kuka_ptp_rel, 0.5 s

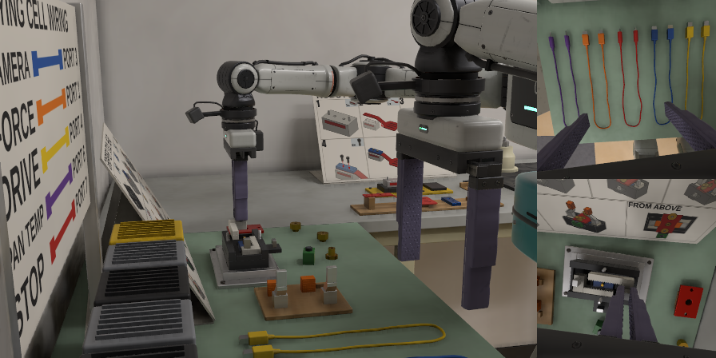R joints 89 43 -85 70 88 -94 21, 566 -325 96, 0 0 -100, 9 -100 0, 9. L joints 103 58 -84 120 -75 101 -107, 373 240 181, 0 0 -100, 17 -99 0, 128. Torso joints 330. Base. Camera 596 852 420, -7 -97 -21, -100 8 -2

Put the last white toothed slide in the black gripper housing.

R: PTP_REL {A1 -0.60, A2 0.34, A3 -0.03, A4 0.54, A5 -0.21, A6 0.54, A7 0.18}
R: GRIP(0.0)
